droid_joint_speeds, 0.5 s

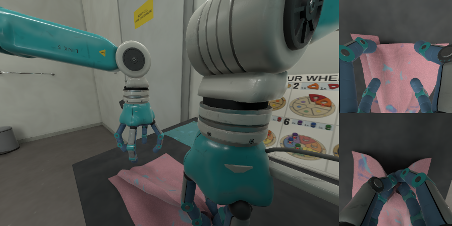R joints 96 35 -93 130 86 -71 30, 270 -73 66, -1 -1 -100, 11 99 -1, 0, tips 0 -2 124, 7 0 124, 0 11 123, -12 0 119. L joints 89 31 -83 93 -90 80 73, 444 55 69, 1 1 -100, 99 -11 0, 69, tips 0 41 123, 41 0 123, 0 -41 123, -41 0 123. Torso joints 401. Base. Camera 171 -6 241, 96 -6 -27, -7 -100 0

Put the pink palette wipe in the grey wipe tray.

[0.00, 0.00, 0.00, 0.00, 0.00, 0.00, 0.00, 1.00, 0.000, 0.000, 0.000, 0.000, 0.000, 0.000, 0.000, 0.000, 0.000, 0.000, 0.000, 0.000, 0.02, -0.02, 0.01, 0.00, 0.01, 0.01, 0.02, 0.45, 0.000, 0.000, 0.000, 0.000, 0.000, 0.000, 0.000, 0.000, 0.000, 0.000, 0.000, 0.000, 0.000, 0.000, 0.000, 0.000]
